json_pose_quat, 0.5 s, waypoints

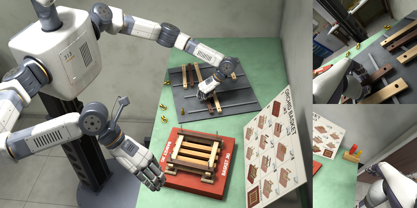R 600 -301 428, 0 0 -100, 100 0 0, 96, tips 15 -12 123, 21 106 124, 4 106 125, -13 107 122, -28 104 102. L 471 407 36, 0 0 -100, 81 59 0, 14, tips 15 -32 124, 23 -61 125, 6 -61 125, -10 -40 63, -21 -39 57. Base. Camera 968 -679 1198, -43 57 -70, 86 49 -12
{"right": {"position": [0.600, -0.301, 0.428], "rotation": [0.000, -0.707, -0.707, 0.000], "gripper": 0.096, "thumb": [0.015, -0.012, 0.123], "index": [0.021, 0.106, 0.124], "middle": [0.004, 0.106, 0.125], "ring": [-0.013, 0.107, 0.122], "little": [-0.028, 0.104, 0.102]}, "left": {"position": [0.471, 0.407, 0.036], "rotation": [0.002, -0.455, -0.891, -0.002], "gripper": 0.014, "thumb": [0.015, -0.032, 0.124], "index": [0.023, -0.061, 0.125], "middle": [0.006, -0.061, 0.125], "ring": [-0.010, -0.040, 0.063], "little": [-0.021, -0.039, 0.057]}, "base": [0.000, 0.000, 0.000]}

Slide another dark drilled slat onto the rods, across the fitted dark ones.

{"right": {"position": [0.600, -0.302, 0.428]}, "left": {"position": [0.483, 0.385, 0.117], "rotation": [0.001, -0.300, -0.954, 0.001], "gripper": 0.000, "thumb": [0.018, -0.053, 0.116], "index": [0.022, -0.052, 0.122], "middle": [0.006, -0.050, 0.120], "ring": [-0.010, -0.040, 0.059], "little": [-0.021, -0.040, 0.054]}}
